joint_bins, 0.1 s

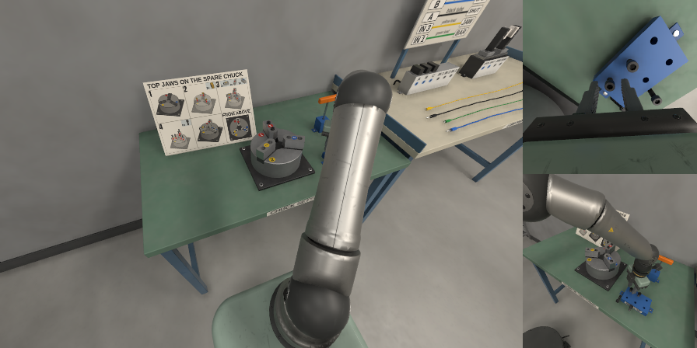R joints 37 47 -3 79 3 54 -2, 519 -389 856, 0 0 -100, -63 -78 0, 35. Torso joints 479. Camera 4 123 1486, 60 -23 -77, -36 -93 0

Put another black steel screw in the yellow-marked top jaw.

128 128 128 128 128 128 128 0 128
